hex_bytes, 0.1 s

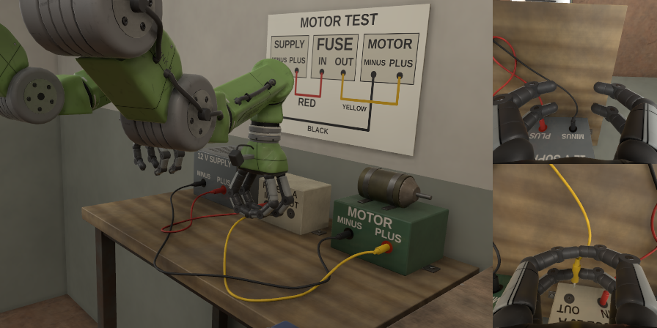R 33 288 871, -3 100 -5, -79 0 61, 0, tips 18 1 129, 18 11 130, -18 11 129, -18 -10 128. L -196 252 1076, 0 100 0, -66 0 75, 50, tips 18 33 132, 18 -33 132, -18 -33 132, -18 33 132. Base. Camera 336, 1 21 98, 100 -4 0

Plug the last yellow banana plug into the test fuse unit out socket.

7AD80C8387ED800891FFF80080080080080080080080080080080080080080080080080080099F800800800800800800800800800800800800800800800
